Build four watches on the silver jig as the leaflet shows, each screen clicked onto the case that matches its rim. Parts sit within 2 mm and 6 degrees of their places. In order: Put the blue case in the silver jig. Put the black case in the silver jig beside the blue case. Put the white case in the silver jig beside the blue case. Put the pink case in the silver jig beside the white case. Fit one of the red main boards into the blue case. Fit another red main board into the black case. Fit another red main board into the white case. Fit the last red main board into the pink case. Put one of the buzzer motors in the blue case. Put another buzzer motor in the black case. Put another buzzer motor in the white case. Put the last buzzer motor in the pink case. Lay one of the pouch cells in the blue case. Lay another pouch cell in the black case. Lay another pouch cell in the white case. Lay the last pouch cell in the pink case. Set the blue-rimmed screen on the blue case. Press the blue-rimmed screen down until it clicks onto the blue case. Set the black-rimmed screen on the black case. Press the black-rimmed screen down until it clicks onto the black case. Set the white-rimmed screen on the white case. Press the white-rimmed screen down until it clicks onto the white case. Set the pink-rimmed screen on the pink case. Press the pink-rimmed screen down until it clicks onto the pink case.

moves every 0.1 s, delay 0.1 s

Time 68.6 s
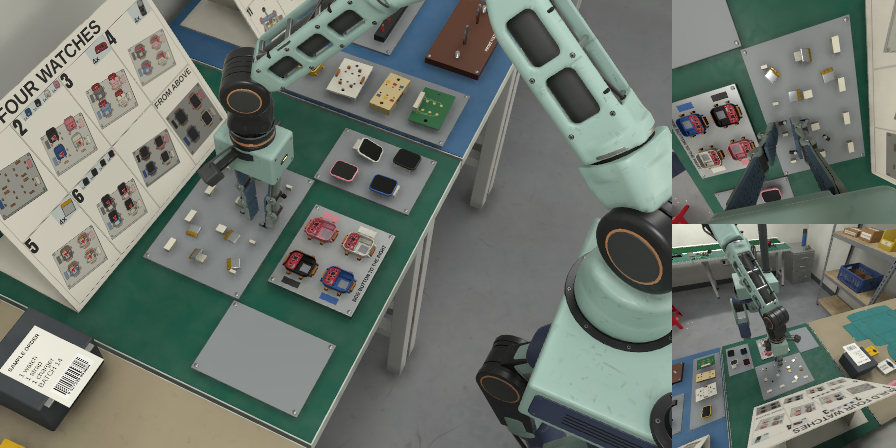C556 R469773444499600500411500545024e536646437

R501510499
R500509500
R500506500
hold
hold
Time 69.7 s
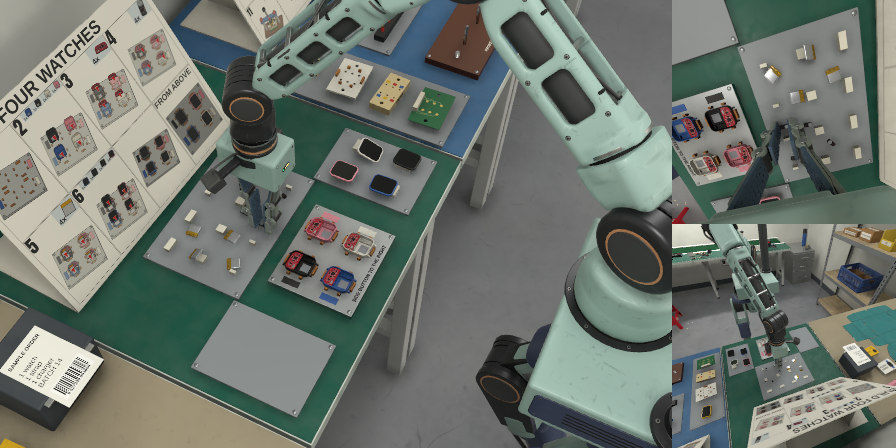C556 R469778444499600499411500545015e535648438

hold
R500493500
R502485498
R513481490
R525482481
R534488474
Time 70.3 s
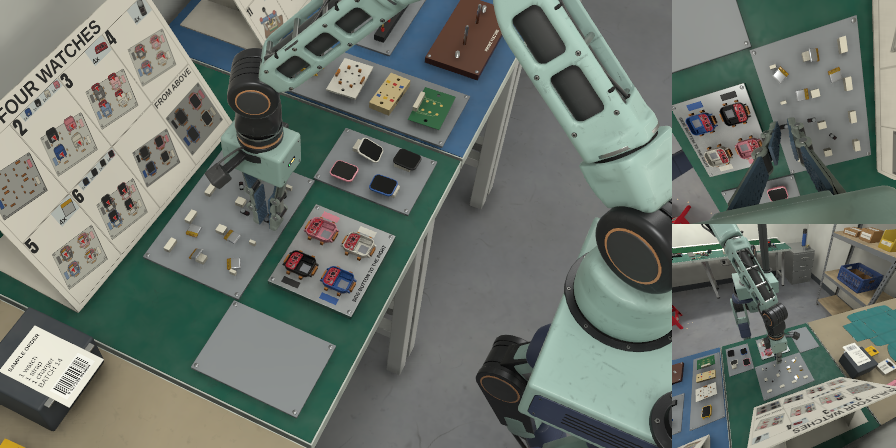C556 R475771440499600499411499545015e540640435

R539494470
R541499468
R541501468
R536503473
R530505478
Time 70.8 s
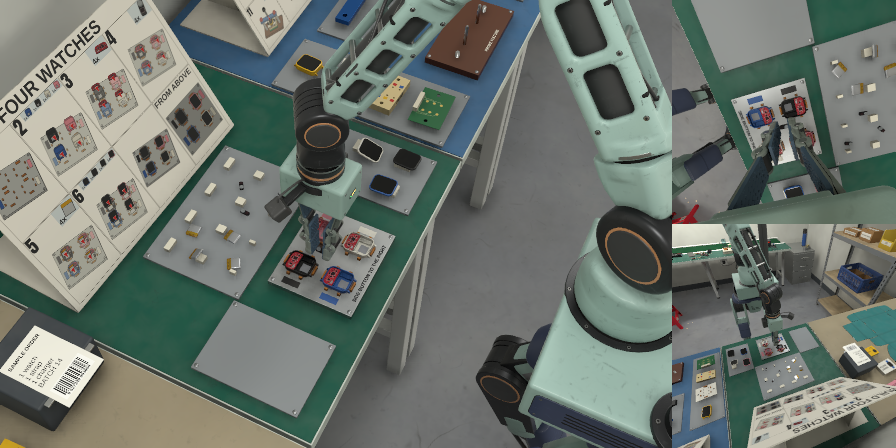C556 R496770424499600500411499545015e548628425

R519508486
R508509493
R502506497
R501502499
hold
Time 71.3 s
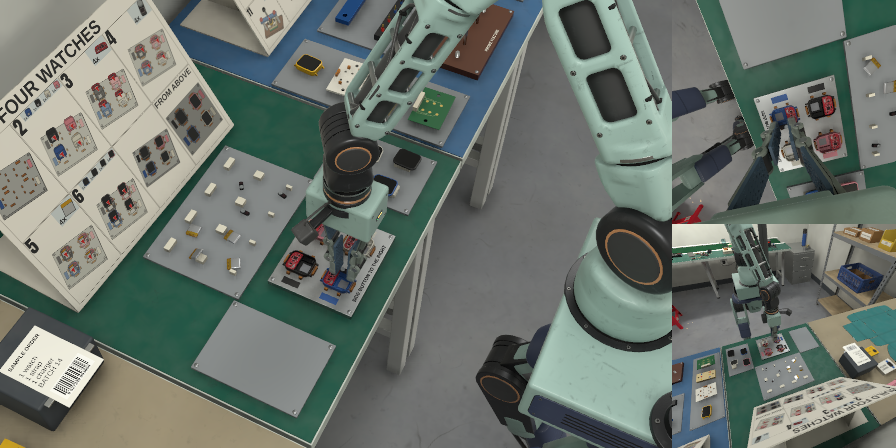C556 R502773419500600499411500545015e547627423

hold
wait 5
R500502500
R500503500
R499503500
R499503500
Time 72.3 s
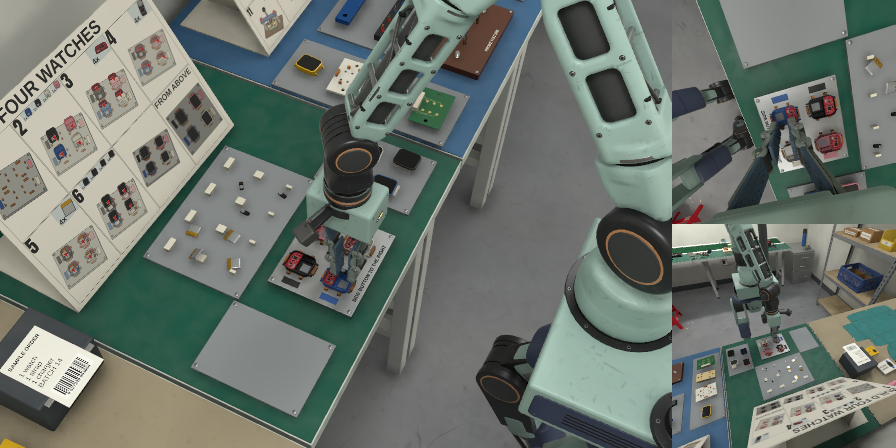C556 R502773419500600499411500545015e547628423

R500502500
hold
hold
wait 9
R501500500
hold
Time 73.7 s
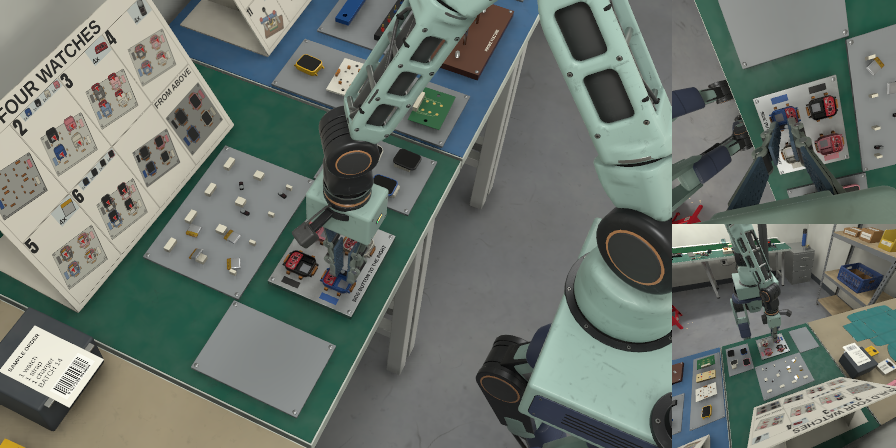C556 R502774419500600499411500545015e546628423

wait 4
R500500499
hold
hold
hold
R500500500500500500510
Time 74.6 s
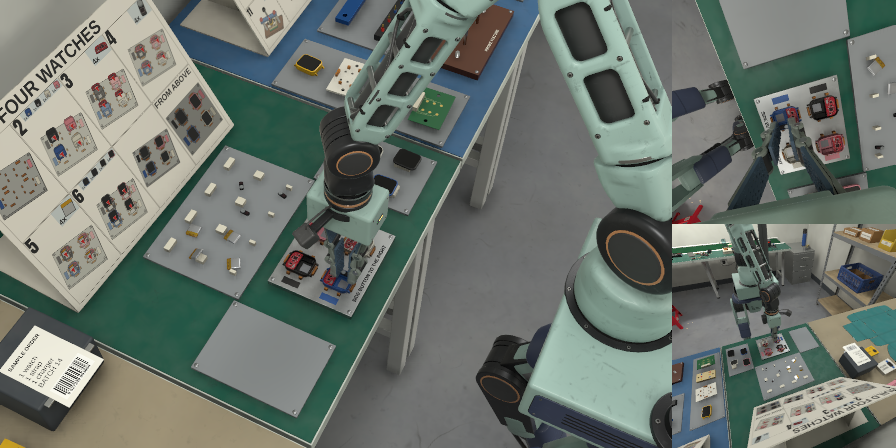C556 R502774419500600499411500545015e546628423

R500500500500500500506
hold
hold
hold
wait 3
R500494501500500500503
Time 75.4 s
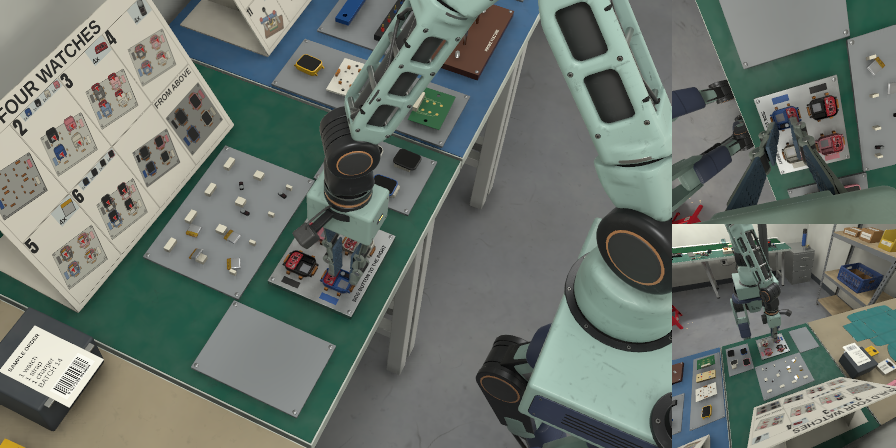C556 R502774419500600499411500545021e546628423

R497487503500502500500
R486488511500516500500
R474492520500531500500
R465496527500538500500
R462498529500540500500e482515508
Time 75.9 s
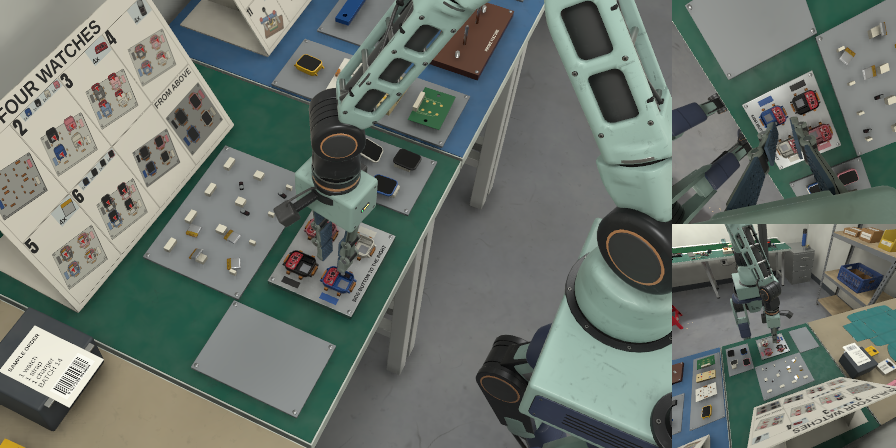C556 R494769426499600499429500571024e545629423

R462499530500539500500e480517507
R462500531500539500500e478518504
R461501530500539500500
R463502529501538500500
R467504525501539501500
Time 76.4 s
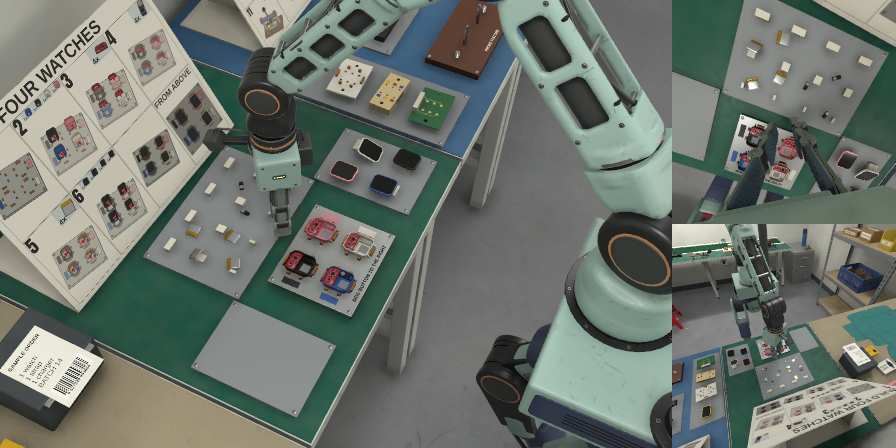C556 R473769442500600499496501600024e533640426

R473507520501538501500
R484509513501531501500
R493510505501521501500
R498506501501511501500
hold
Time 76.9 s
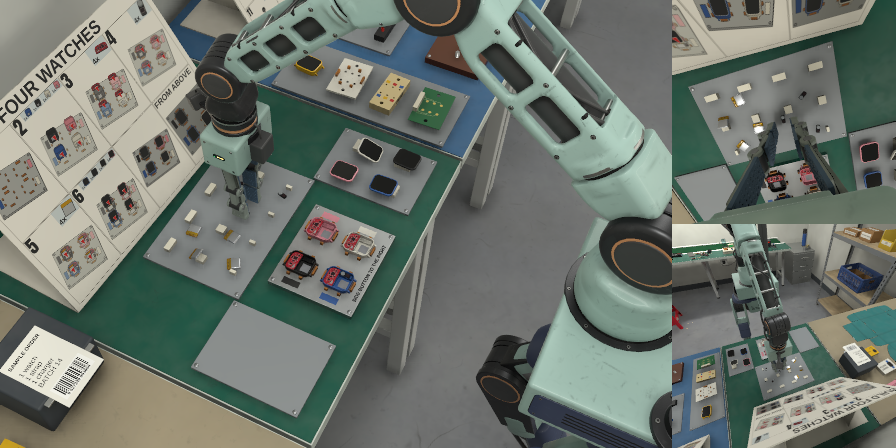C556 R463773449500600500550500587024e525646425

hold
hold
hold
R500504500500500500492
R500508500
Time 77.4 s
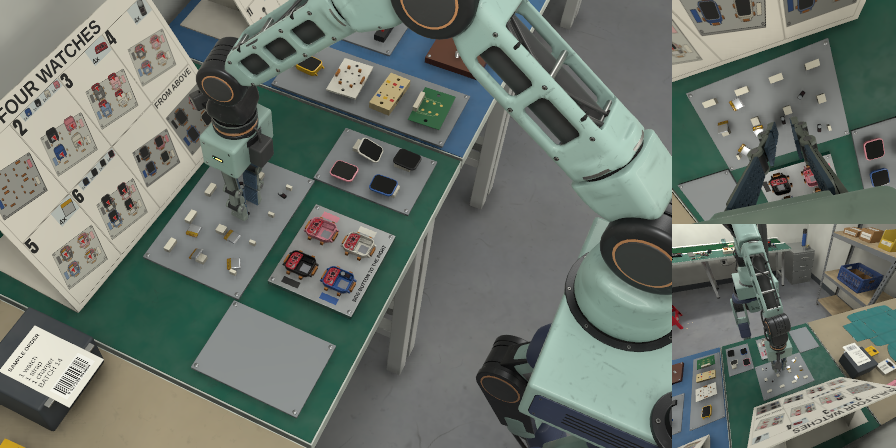C556 R463774449500600500551500586022e525647425

R500508500
R500506500
R500505500
R500504500
R500503500
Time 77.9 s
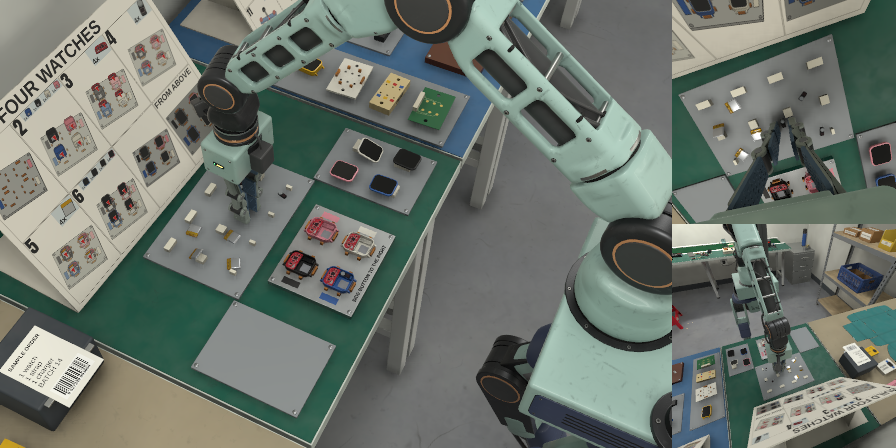C556 R463777449500600500551500586016e524648425

hold
hold
hold
R500500500500500500490
hold
hold
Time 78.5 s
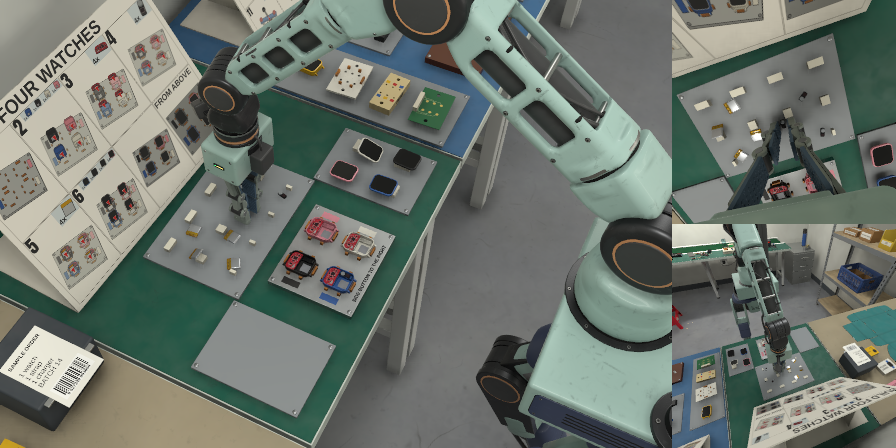C556 R463778449500600500551500586007e524649425

hold
hold
hold
R500493500
R502486499
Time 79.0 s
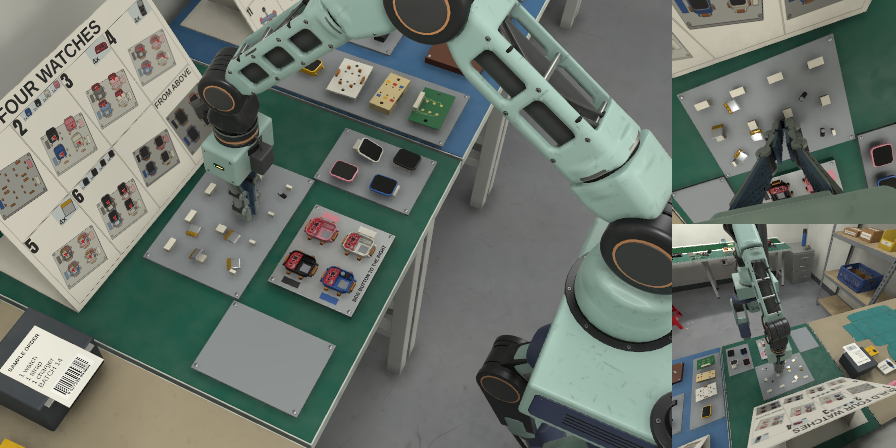C556 R463777449500600500551500586007e524648425

R510481492500499500500
R519481483500498500500
R527486475500498500500
R531493470500497500500
R533498469499497499500
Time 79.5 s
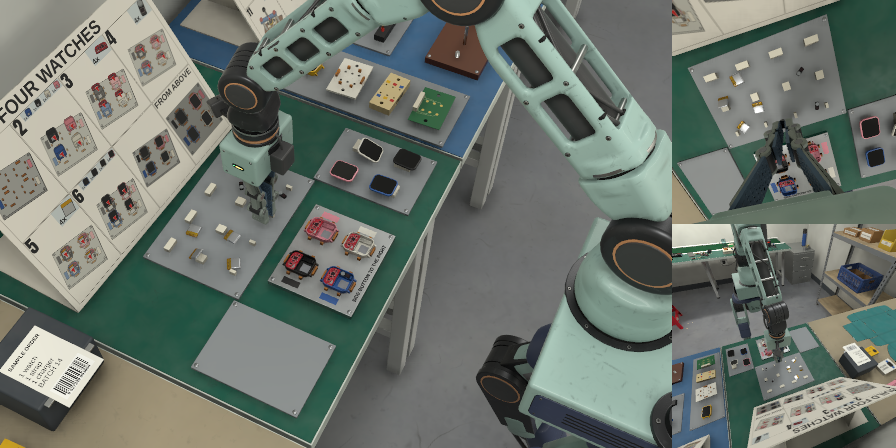C556 R474769440499600501548500588007e532636419

R534501469499497499500
R530503473
R524506478500498499500
R514508486
R506509494
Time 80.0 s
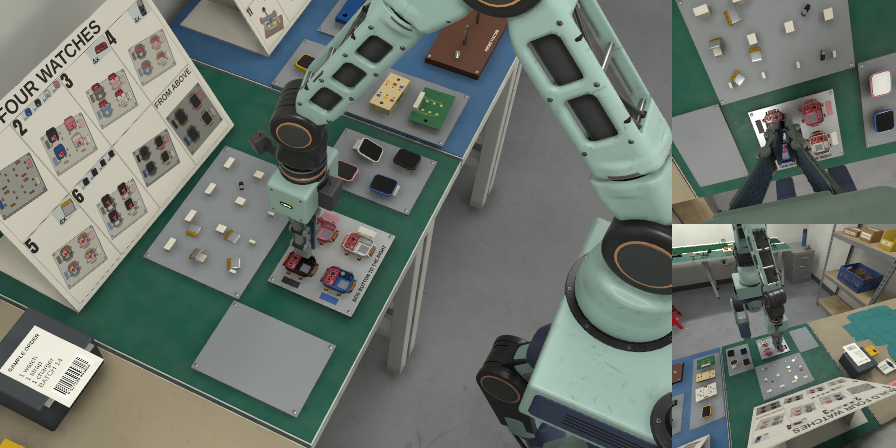C556 R488771427500600501544500590007e537629413

R502506499
R501503500
hold
hold
hold
R500501500
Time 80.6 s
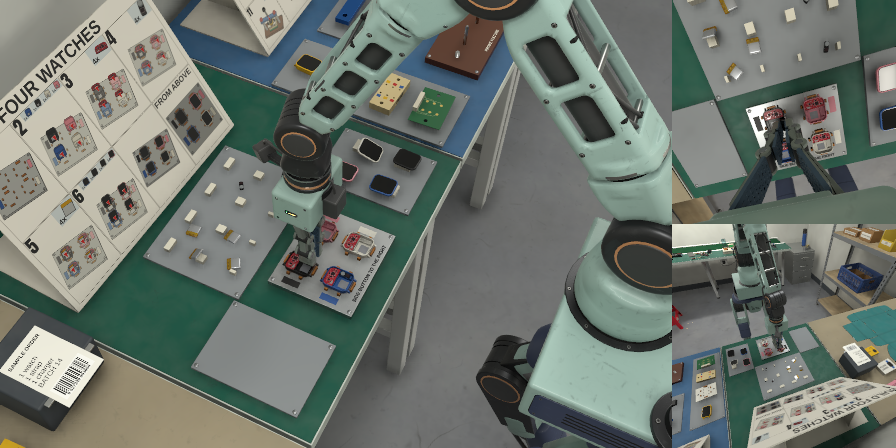C556 R489773426500600500544500590007e536630413

R500502500
R500503500
R500503500
hold
hold
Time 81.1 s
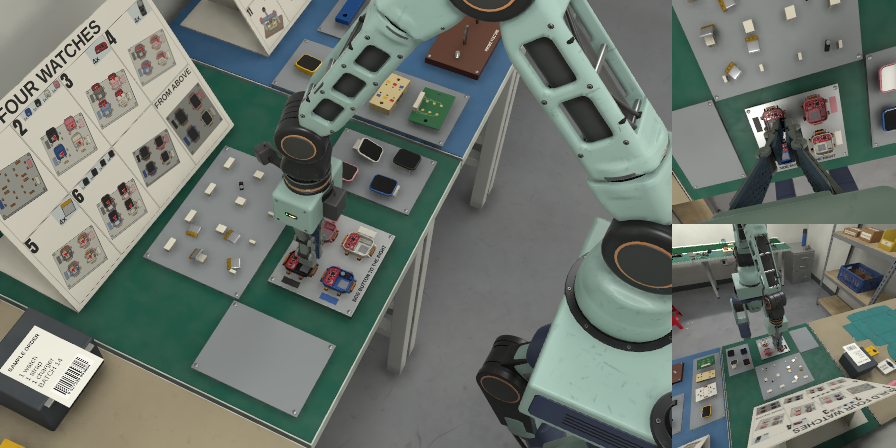C556 R489774426500600500544500590007e535631413

hold
hold
hold
R500500500500500500506
hold
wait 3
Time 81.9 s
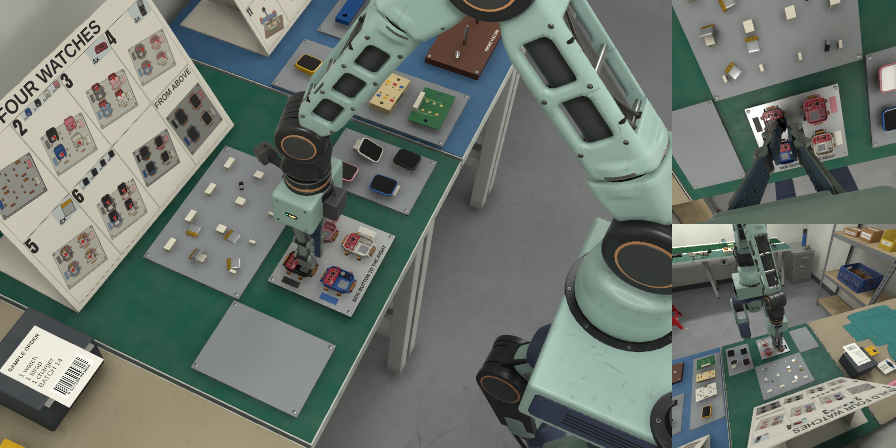C556 R489774426500600500544500590013e535631413

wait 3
R500494500500500500503
R498489502500497500500
R492488510500481500500
R485491519500464500500
R480494527500456500500
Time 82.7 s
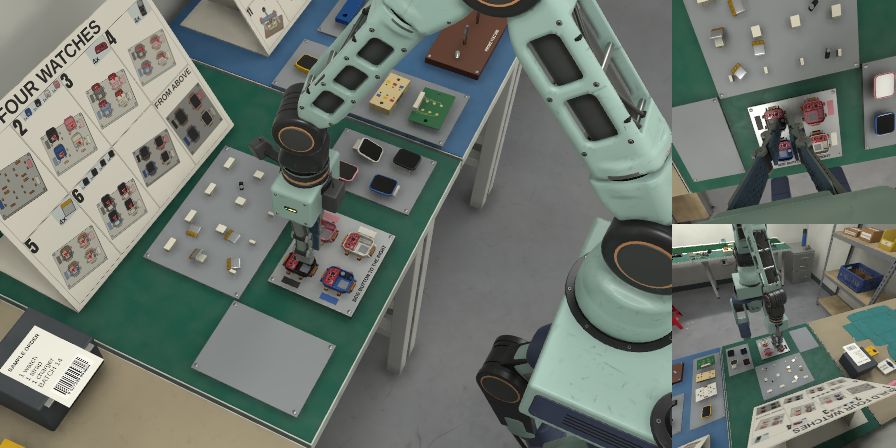C556 R486770429500600500526500597016e538630417

R477497530500456500500
R475499531500456500500
R475500531500455500500e500524533
R476500530500455500500
R476501531500456501500
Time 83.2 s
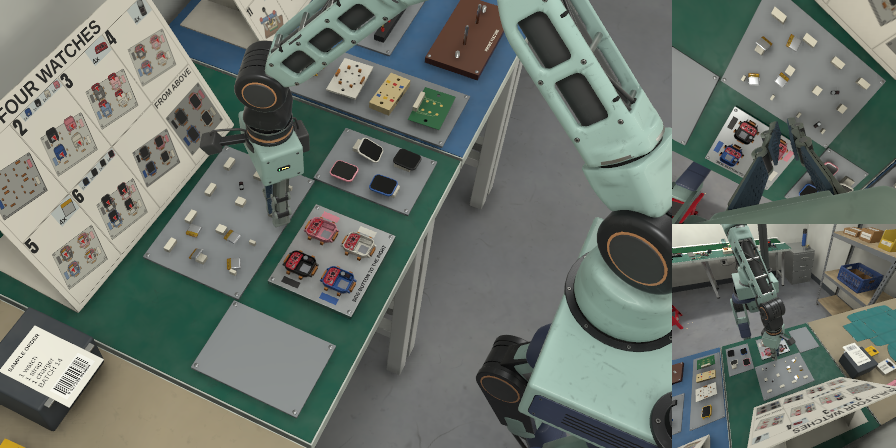C556 R473769445500600499445501583016e537642434

R476502530500456501500
R477503529501456501500
R479505526501455501500
R483507521500456500500
R490509512500465500500
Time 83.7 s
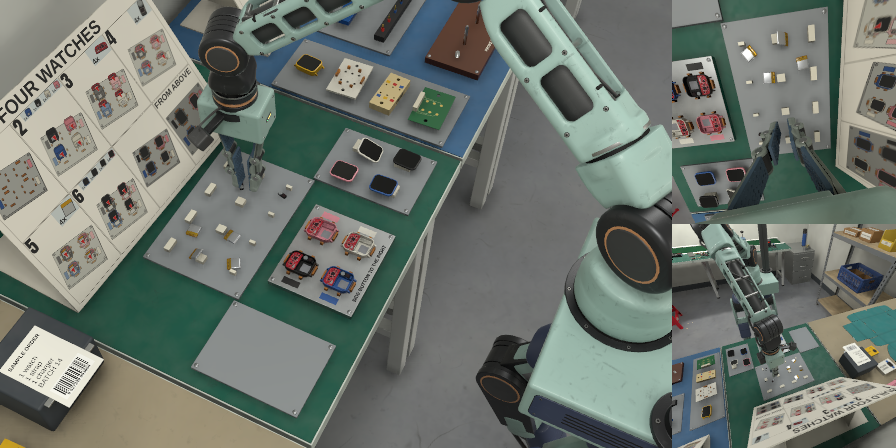C556 R461771460500600499401500515016e535658446

R496509505501474501500
R499505501501486501500
hold
hold
hold
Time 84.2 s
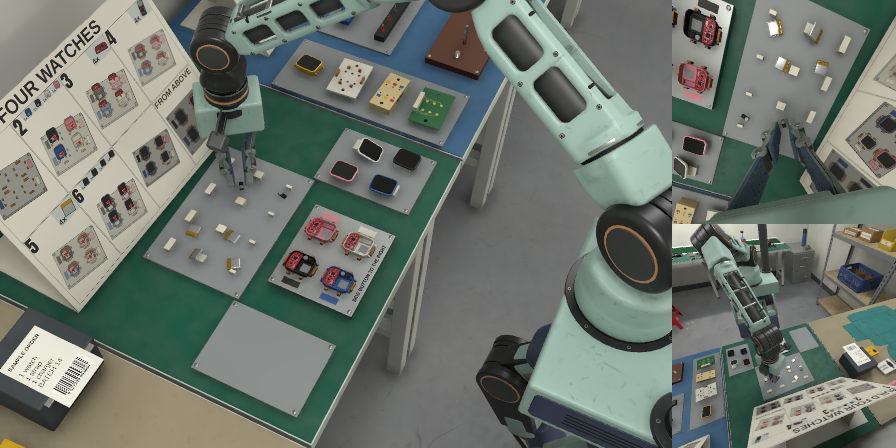C556 R459773463500600500402500483016e534661447

hold
R501504499
R501508499
R500509500
R499507500
R500505500
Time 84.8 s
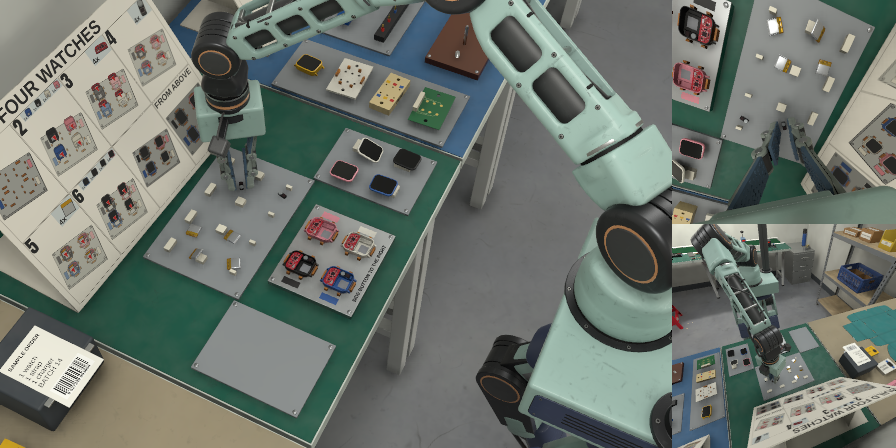C556 R459776463500600500401500483016e534663448

R500504500
R500503500
hold
hold
hold
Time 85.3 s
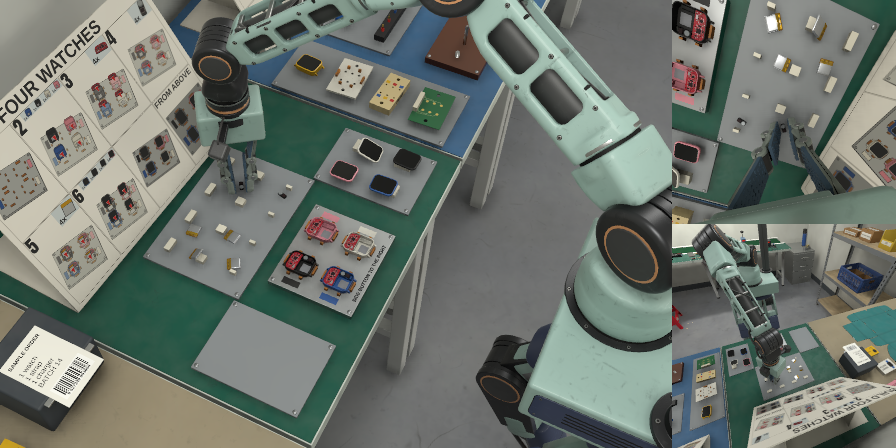C556 R459778462500600500401500483016e533663448

R500500500500500500491
hold
hold
hold
hold
R500500500500500500497
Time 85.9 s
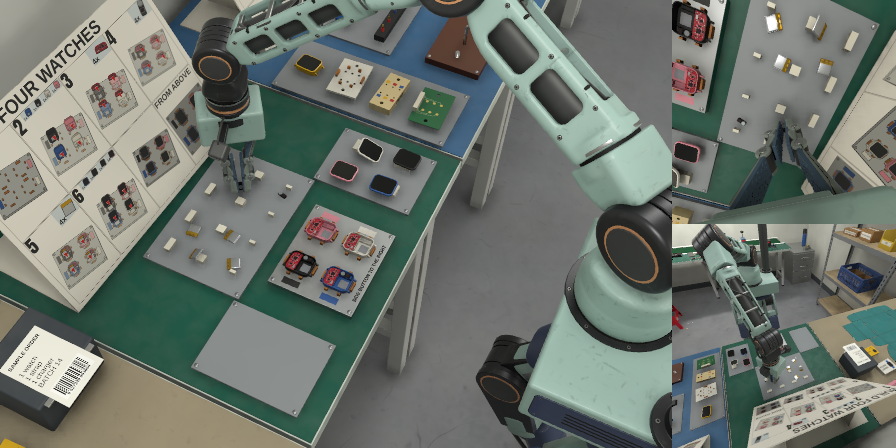C556 R459778462500600500401500483007e533663448

hold
hold
R501493500
R503486499500503500500
R512481494500519500500
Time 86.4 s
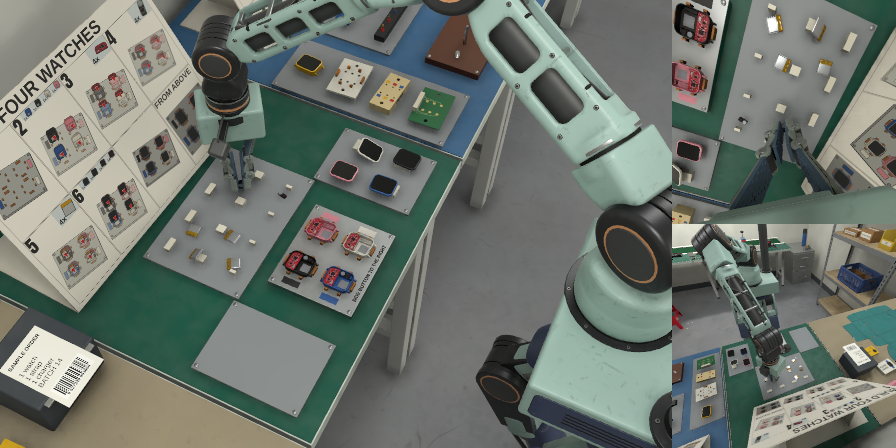C556 R459775462500600500401500485006e534661447

R523481487500536500500
R533486482500543500500
R539493478500545500500
R541498477499545500500
R541500477499545500500
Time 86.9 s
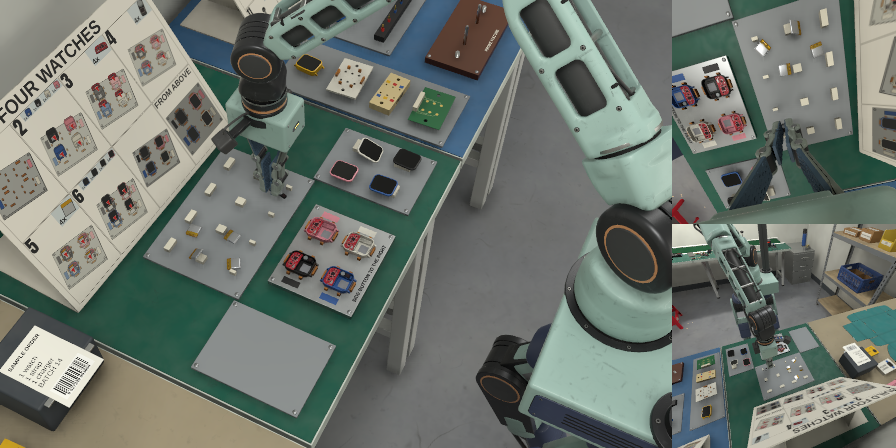C556 R477769453499600500418499558006e543641438

R541500478499544499500e512474479
R542500477499544499500e512476478
R542501477499545499500
R541502477499546499500
R535503480499544499500
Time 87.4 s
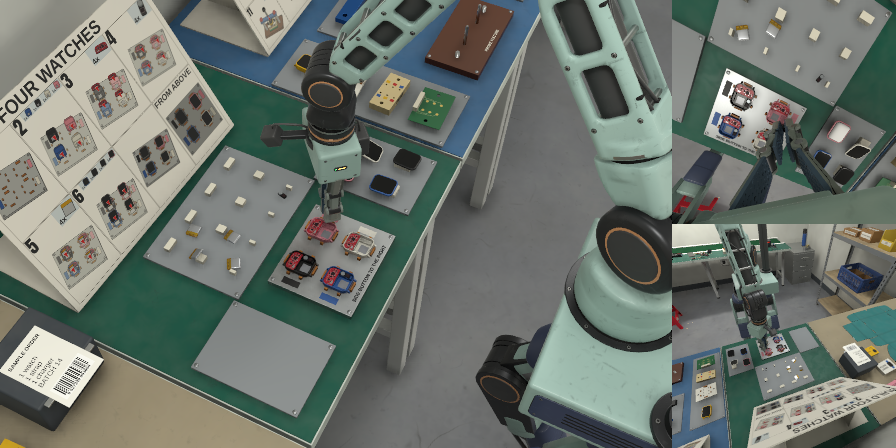C556 R500769440499600500490500599006e549627425

R529505484500543499500
R518508490500535499500
R508509495499525500500
R502506499499513500500
hold
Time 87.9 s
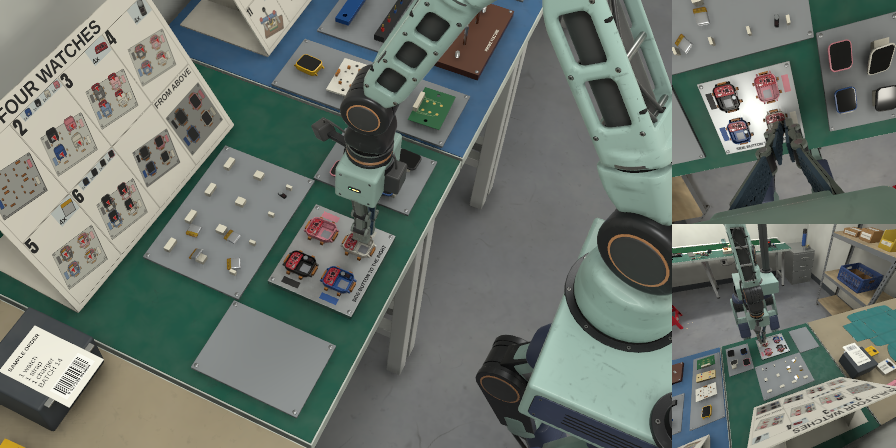C556 R509773436499600500544501590006e547625419

hold
R500500500500500500500
hold
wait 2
R500502500
R500503500
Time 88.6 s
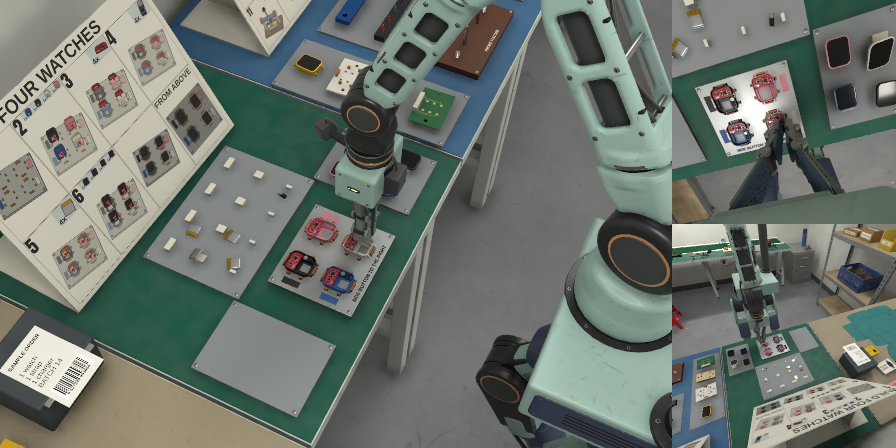C556 R509773436499600500545500590006e547625419

R499503500
R499503500
R500502500
hold
hold
hold
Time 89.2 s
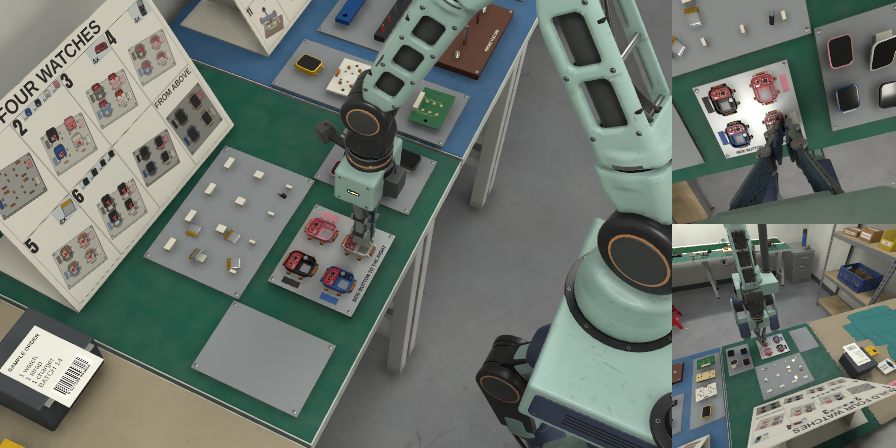C556 R509774436499600500544500590006e546626419

hold
R500500500500500499506
hold
R500500500500500500500
hold
hold
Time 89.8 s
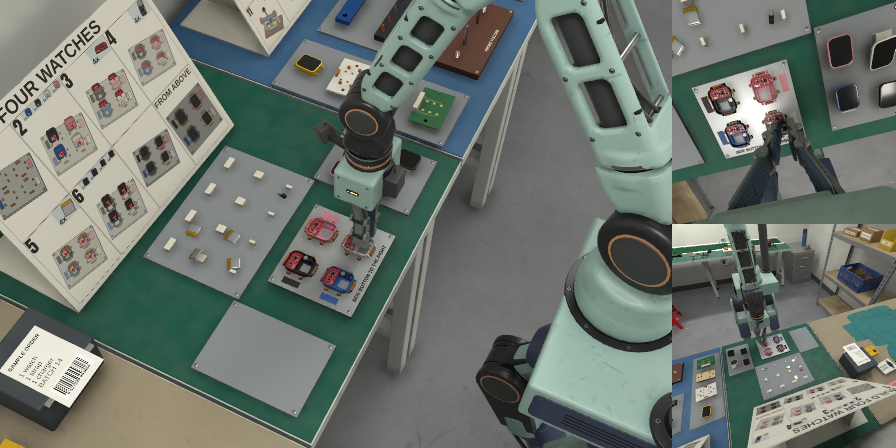C556 R509774436500600500544500590012e546626419

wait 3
R499494500500500500513
R497487502500497500500
R485487511500484500500
R472492521500470500500
R463497526500463500500
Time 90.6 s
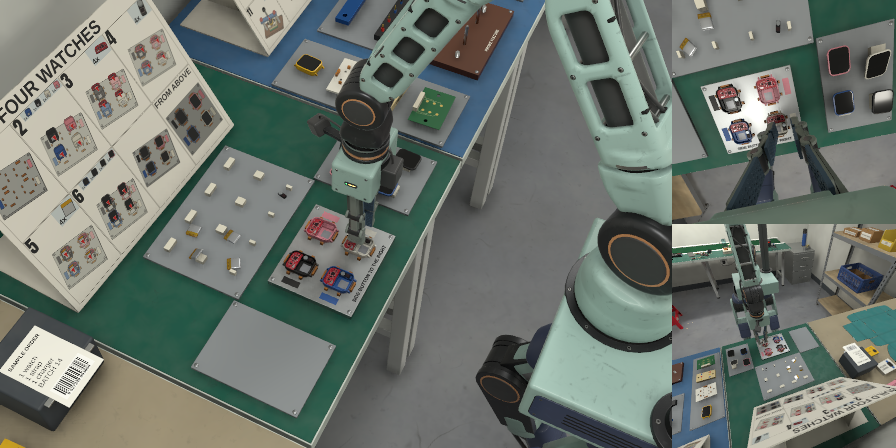C556 R505770439500600500530500596025e548626422

R459498529500461500500
R459500529500462500500
R459501529500462501500
R465504525500462501500
R472506520501464501500
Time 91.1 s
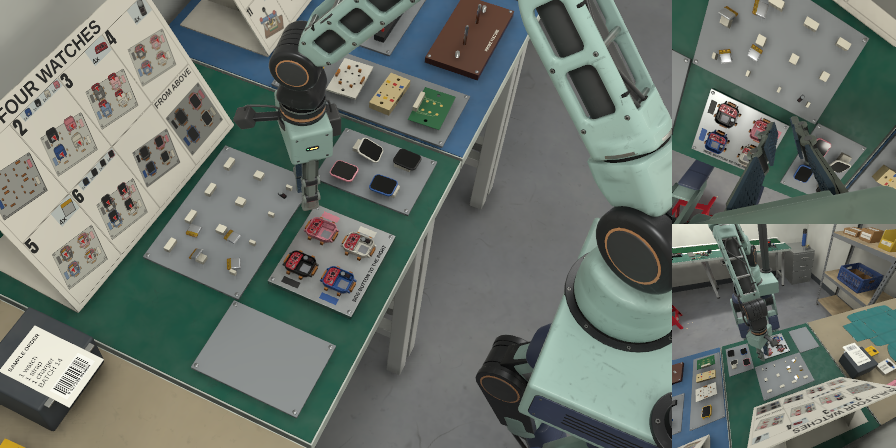C556 R483769454500600499459501591025e542640436

R482509512501470501500
R492510505501479501500
R498507502500488501500
hold
hold
